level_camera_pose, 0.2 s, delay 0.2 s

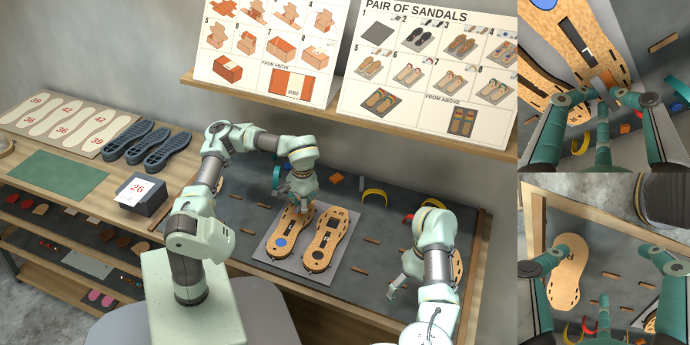R 365 991 694, 0 100 2, -80 -1 59, 110, tips 0 -63 147, 55 31 147, -55 32 146. L 109 995 1009, 4 99 15, -89 -3 46, 17, tips 0 18 146, 13 -9 145, -13 -9 145. Base. Camera 1076, -1 65 76, 100 2 0
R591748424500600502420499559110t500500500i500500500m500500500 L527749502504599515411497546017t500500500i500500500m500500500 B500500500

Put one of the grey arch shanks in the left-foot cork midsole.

Rt500499500m501500500 L519752489500600501410500544002t500497499i498502499m502502499
